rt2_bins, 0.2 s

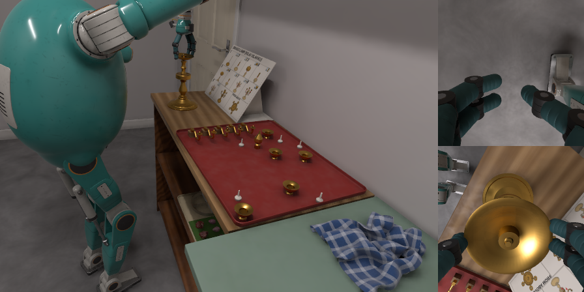R 478 23 1063, 2 2 -100, 97 25 2, 83, tips 0 -53 145, 12 46 147, -12 47 147. L 128 330 426, 1 0 -100, 0 -100 0, 20, tips 0 19 146, 12 -18 147, -12 -18 147. Base. Camera -337 -1010 1314, 64 60 -48, 71 -70 8

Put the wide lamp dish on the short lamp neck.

0 128 128 124 128 128 128 117 128 128 128 128 128 128 128 128 128 128 128 128 128 128 128 214 128 128 128 128 128 128 128 128 128 128 128 128
